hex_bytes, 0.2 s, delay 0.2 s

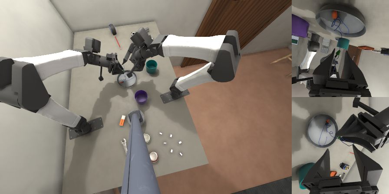R -106 485 382, -60 74 31, -73 -66 17, 70. L -155 533 389, 84 52 15, -22 7 97, 31. Camera 619, 0 93 36, 100 0 0

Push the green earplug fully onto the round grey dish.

8008008008008008001267FD80B8017F07FA807A77
